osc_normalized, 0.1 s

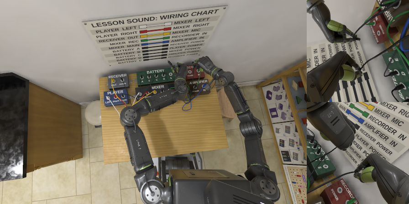R 696 -32 993, 36 32 -88, 66 57 48, 0, tips 13 41 125, 17 52 126, 7 45 63, -10 43 56, -22 41 51. L 674 98 1010, 67 54 -52, -63 78 0, 0, tips 14 -39 125, 16 -54 126, 7 -45 63, -10 -43 57, -21 -41 51. Base. Camera 251 217 1965, 21 0 -98, 1 -100 0

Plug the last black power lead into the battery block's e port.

[0.002, -0.001, -0.038, 0.012, -0.004, -0.009, 1.00, -0.006, -0.025, 0.013, -0.013, 0.031, 0.013, 0.000, 0.000, 0.000, 0.000, 0.000, 0.000, 0.000, 0.000, 0.000, 0.009, 0.007, -0.004, -0.119, 0.132, 0.088, 1.00, -0.001, -0.008, -0.006, 0.004, 0.007, -0.006, 0.000, 0.000, 0.000, 0.000, 0.000, 0.000, 0.000, 0.000, 0.000, 0.000, 0.000, 0.000]
